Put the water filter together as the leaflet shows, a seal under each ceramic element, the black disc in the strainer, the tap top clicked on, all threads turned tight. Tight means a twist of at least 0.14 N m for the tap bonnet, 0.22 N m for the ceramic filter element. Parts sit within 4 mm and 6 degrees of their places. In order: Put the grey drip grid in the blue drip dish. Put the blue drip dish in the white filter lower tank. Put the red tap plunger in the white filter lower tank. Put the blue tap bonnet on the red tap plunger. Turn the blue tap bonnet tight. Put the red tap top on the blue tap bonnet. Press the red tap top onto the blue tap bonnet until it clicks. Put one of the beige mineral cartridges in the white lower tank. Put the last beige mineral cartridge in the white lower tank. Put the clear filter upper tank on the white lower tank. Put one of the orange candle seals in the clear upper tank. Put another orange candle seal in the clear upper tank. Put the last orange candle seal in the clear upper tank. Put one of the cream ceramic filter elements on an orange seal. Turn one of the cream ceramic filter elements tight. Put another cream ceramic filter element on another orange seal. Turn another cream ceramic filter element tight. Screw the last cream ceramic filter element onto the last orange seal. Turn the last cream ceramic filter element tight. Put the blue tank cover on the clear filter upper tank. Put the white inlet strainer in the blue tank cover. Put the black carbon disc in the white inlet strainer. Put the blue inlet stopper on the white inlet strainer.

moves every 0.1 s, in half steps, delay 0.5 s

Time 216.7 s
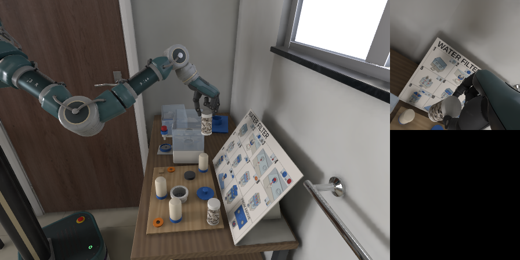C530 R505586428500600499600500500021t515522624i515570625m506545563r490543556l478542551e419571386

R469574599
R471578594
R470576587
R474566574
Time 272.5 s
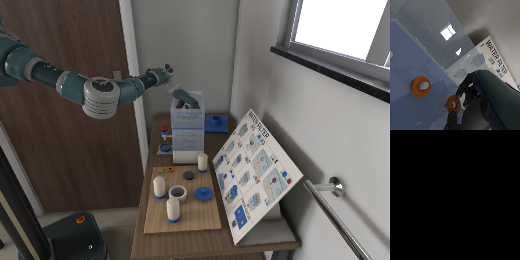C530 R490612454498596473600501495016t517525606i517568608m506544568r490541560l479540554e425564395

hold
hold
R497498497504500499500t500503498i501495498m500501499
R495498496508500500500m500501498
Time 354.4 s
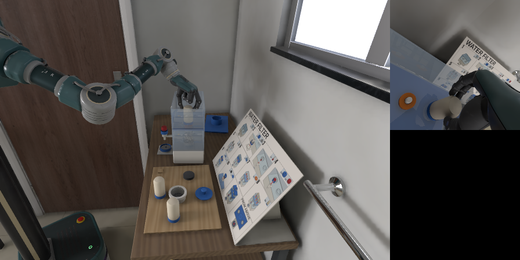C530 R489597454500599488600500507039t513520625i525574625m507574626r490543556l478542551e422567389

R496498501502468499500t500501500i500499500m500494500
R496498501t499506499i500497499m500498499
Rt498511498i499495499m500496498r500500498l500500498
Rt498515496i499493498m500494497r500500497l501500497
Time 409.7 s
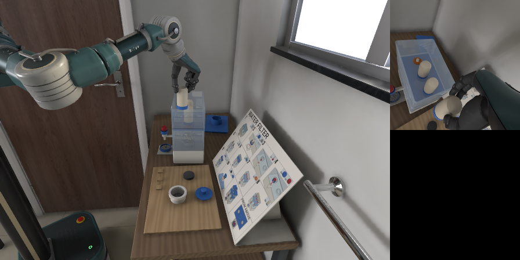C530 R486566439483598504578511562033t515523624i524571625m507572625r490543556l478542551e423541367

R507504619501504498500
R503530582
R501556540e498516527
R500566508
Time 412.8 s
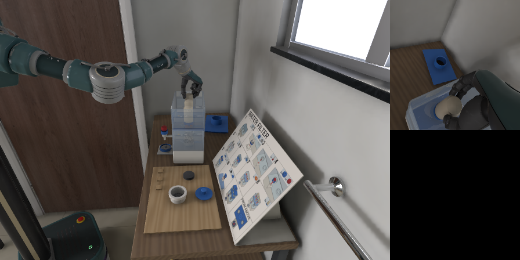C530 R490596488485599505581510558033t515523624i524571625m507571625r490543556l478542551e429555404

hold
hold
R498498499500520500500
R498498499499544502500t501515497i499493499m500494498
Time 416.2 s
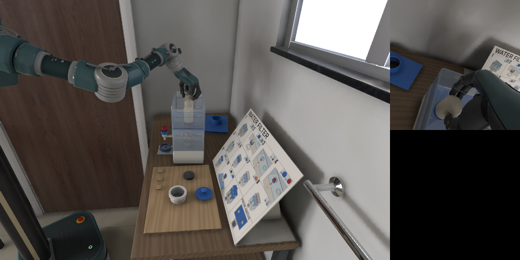C530 R490596488497599517589510456034t513522624i523571625m506571625r490540561l480539555e427557419

R501498498500430500500t500498500
R502498499500400500500t499498500i500502500m500502500l500500501e517512407
R500500500500386500500t499498500m500502500
R498498501499382502500
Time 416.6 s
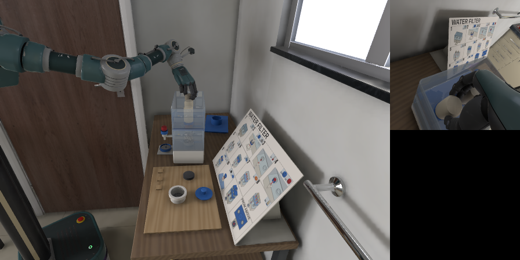C530 R490596488506599515555509417034t513522624i524571625m506572625r490540559l479539553e425554433

R497498503499384502500
R499498504502388501500t502503499m500499500r500500505l500500504e504490451
R497500503502406501500t502506499i500496500m500496500r500500506l500500505
R499496502502430499500t502506500
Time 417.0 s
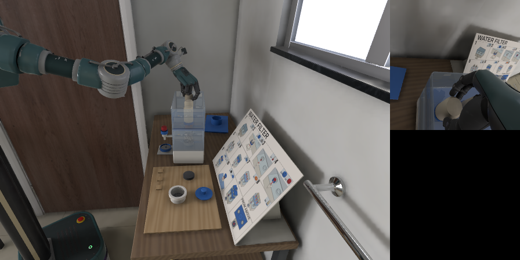C530 R490596488496599515594509466040t513518625i524573625m506574625r490540560l479539554e428557416

R497496503502472499500t500502500i500501500m501500500
R498498501502516501500t500507499i500499499m500499499r500500499l500500499
R494500498500560500500t500512497i499497499m500497499r500500497l500500497
R494498498500592500500t501513497i499495499l501500497
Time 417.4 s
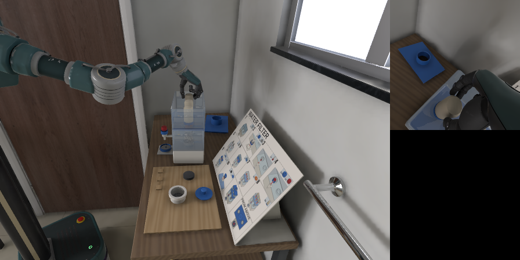C530 R490596488484599505587511547037t515521624i524572625m506572625r490540565l479539558e429555406

R496498499500610500500t502513498i499494500m500495499r500500497
R496498499500618500500m500494498r500500497l501501498
R496498499499620498500l500500498
R496498501499620498500m500495499r500500497l500500498
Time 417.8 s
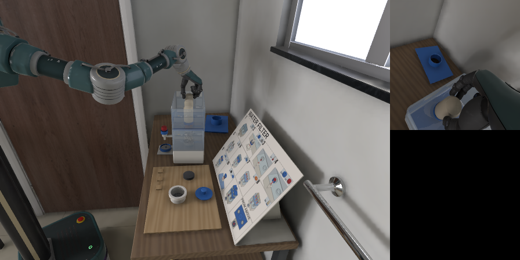C530 R490596488486599509595511529035t514522624i524572625m506572625r490540564l479539557e429556406

R494498500498604499500t504513497i500496499r500500497l500500498
R494498500498580499500t504512498m500496499
R496498499498532499500t502505499i500498499m500498499r499500500
R498498499498482499500t500499500i499500500m500500499r500500502l500500501
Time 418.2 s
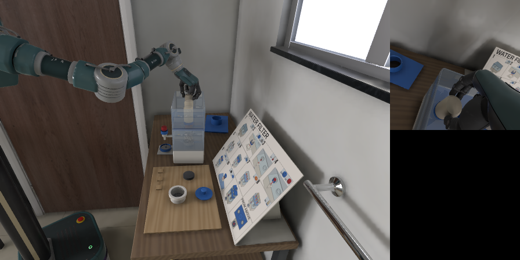C530 R490596488499599517585510448034t513522624i523570625m506571624r491540561l479540555e427558418

R501498498500436500500t500498500i499501500m500501500
R502498501500402500500t500498500i500502500m500502500e518512409
R500498500500386500500t499498500i500502500m500502500
R498498499499382502500t499498500i500503500m500503500
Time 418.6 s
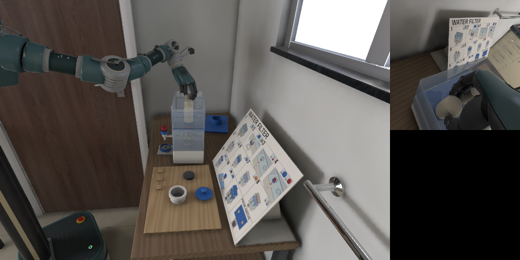C530 R490596488506599515557509419035t513522624i524571625m506572625r490540559l479540553e424555433

R498498501502384501500t499498500m500501500
R496498505502388501500t502502500i501500500m500501501r500500502l500499502e504492451
R498498506502404501500t502506500i501495500m500496501r499500506l500499505
R499496504502428499500
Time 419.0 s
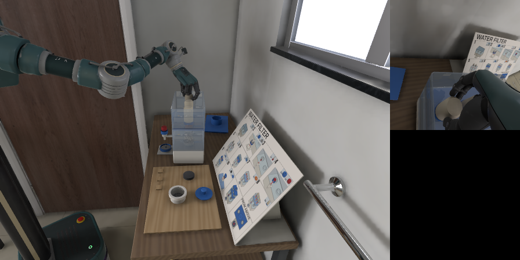C530 R490596488494599515596510475040t513518624i523573625m506574625r491540560l479540554e428558417

R498498501502468499500t501505500i500496500m500495500
R496498499500514500500t500505499i499500500m500499499r500501500
R496498499500556500500t500510498i499498499m500498498r500500497l501501498
R494498498500586500500t500514497i499496499m500496498
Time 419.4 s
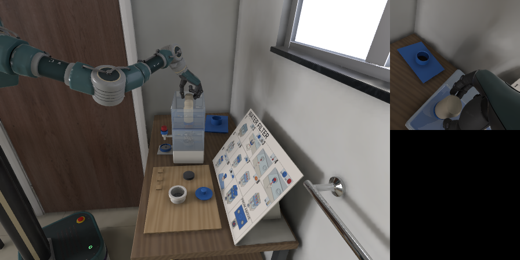C530 R490596488485599507590511541039t514519624i524573625m506574625r490540563l479539556e429557406

R497498497500604500500i499495499r500500497l501501497e499502539
R497498497500614500500i499493499m500493499r500500497l501500498
R496498499499618498500t502513498l500500498
R496498499498620499500r500500497l500500498
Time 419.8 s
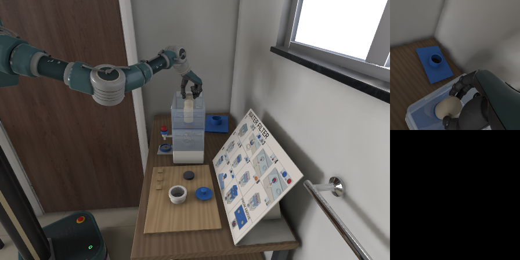C530 R490596488486599509595511531035t514522624i524571625m506572625r490540564l479539558e428557406

R494498498498606499500l500500498
R494498498498584499500e485474587
R494498498498556499500t504514497m500495498r500501497l500501498
R494498498498526499500
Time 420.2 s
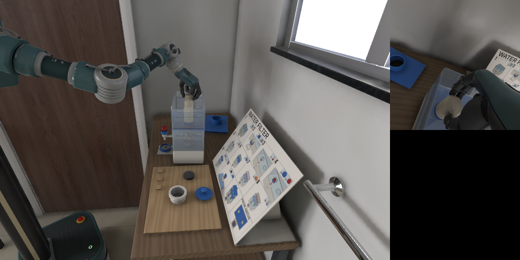C530 R490596488498599517587510452034t513522624i524570625m506571625r490540561l479540555e427558417

hold
Rr500501498l500501499
hold
R498496499500488500500t501507499i500497500m500497500r500501500
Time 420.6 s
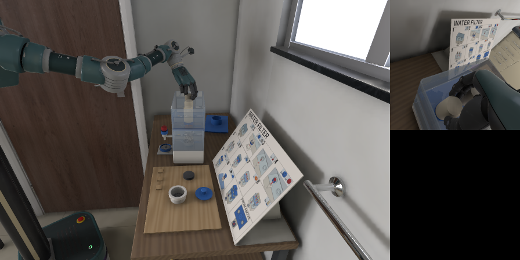C530 R490596488507599516552510415034t513522625i524570625m506571625r490540559l479540553e424555434

R498496499500466500500t499500500i500499500m500500501r500499501l500499501
R498496499500438500500t500499500i500501500m500501500
R500498500500408500500t500499500i500502500m500502500
R500498500499390502500t500499500i500503500m500503499e515506404
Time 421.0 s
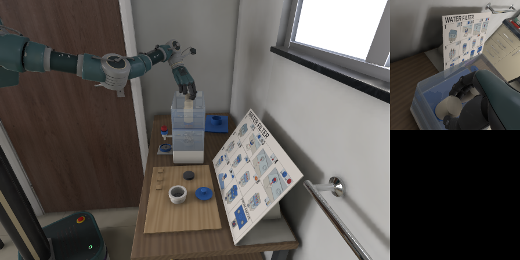C530 R490596488507599515550509414034t515522624i524571625m506571625r490542556l478541551e424554435

R499500502501384502500t499498500i500503500m500503500
R499498502502384501500t499498500
R497498503502386501500t499498500
R497496503502398501500t501506500i500495500m500495500r500500509l501499507
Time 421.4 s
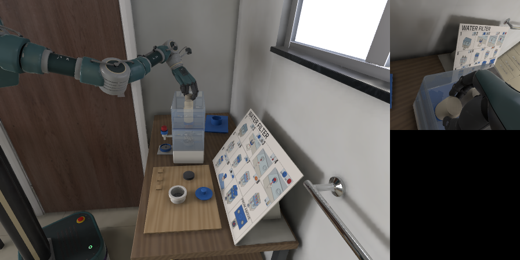C530 R490596488498599516586509451038t515519625i524572626m506573626r490541557l478540552e427558423

R498498506502422499500
R499496504502458499500m500495500r500500507
R495498503502504501500t500504499i500498499m500500499r500500501
R494498500502548501500t500510498i499497499m500498499r500500497l500500498
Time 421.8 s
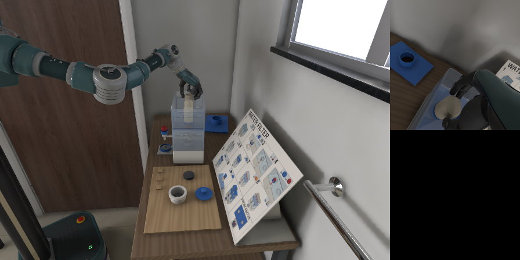C530 R490596488486599508595511530043t514517625i524575626m506575625r490541558l478540553e428557407

R494498498500584500500t501514496i499495498m500496498
R494498498500606500500t502513497r500500497l501500497
R496498499501616498500t502513497i499492498m500493498r500500497l501501498
R496496501499618498500i499492499l501501498
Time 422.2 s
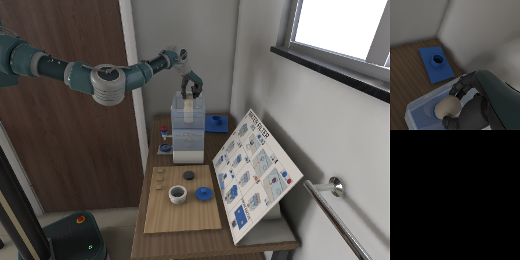C530 R490596488484599506588511546036t514521625i524571626m506572625r490540566l479539559e429557406

R496496501498620499500r500500497l500500498
R494496500498608499500t503514498r500500497l500500498
R494496500498586499500
R496496501498548499500t502508499i500497499m500497499r500500499
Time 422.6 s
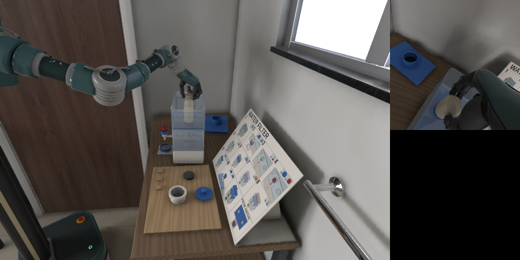C530 R490596488494599516596510473034t514522624i524571625m506571625r490540562l479540556e428559413

R496496499498498499500t500501500i500499500m500499500r500500501l500500501e502492499
R499496498500450500500t500499500i500501500m500501500e513506448
R501498498500412500500t500498500i500501500m500501500
R502498501500392500500t499498500i500502500m500502500r500500501
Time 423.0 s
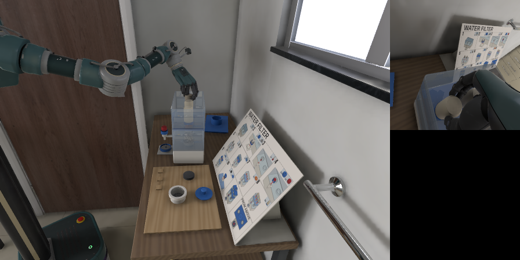C530 R490596488506599516557510418034t513522624i524571625m506571625r490540559l479540554e424557432

R500500500500384500500t499498500i500503500m500503500
R499498502502384501500t499498499m500502500e508496421
R499498502502386501500t500499499l501500501
R499498504502396501500t502506500i500495500m500495500r500500506l500499505
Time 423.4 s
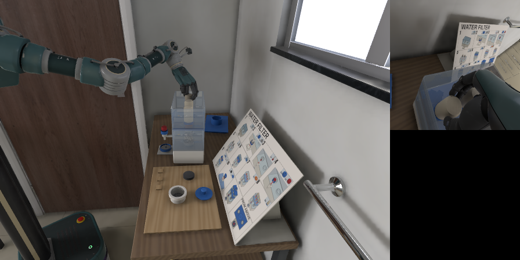C530 R490596488500599516580510440037t513520625i524572625m506572625r490540560l479540554e426558424

R499498504502418499500t502505500
R498498501502454499500t502505500
R496496499502500501500t501502500i499499500m500500499r499500501
R496498499500544500500t500507499i499497499m500498499r499500498l501500499
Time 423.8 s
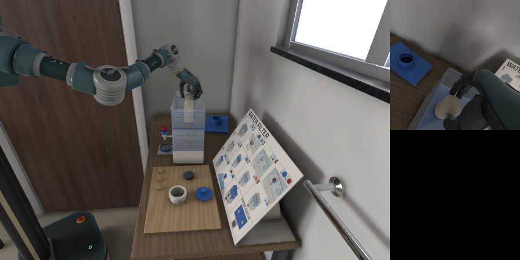C530 R490596488487599510598511519042t513518624i524575625m506575625r491540561l479540555e428558408

R494498498500580500500t500512497i499494498m500495498r500500497l501500497
R494498498500600500500t501513497i499493498r500500497
R494498498500612500500t502513498i499492499m500494499r500500497l501500497e498500558
R494498500498616499500t502512498r500500497
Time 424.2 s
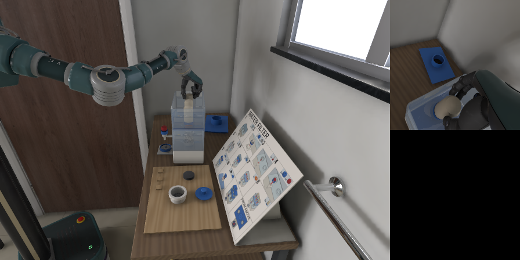C530 R490596488484599506585511551036t515521624i524572626m506572625r490540566l478539560e428557406

R494498500498618499500r500500497l501500498
R494498500498610499500r500500497l500500498
R494498500498590499500
R496498501498558499500t502509499i500496499m500497499
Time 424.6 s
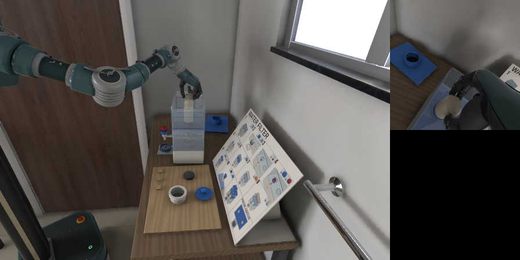C530 R490596488491598515599511487034t513522624i524571625m506571625r490540563l479539557e428559412

R496498499498506499500t501502500i500499500m500499500r500500501l500500501
R499498498500458500500t501499500i500501500m500501500e514504460
R502498499499418502500t500498500i500501500m500501500
R502498499499394502500t500498500i500502500m500502500
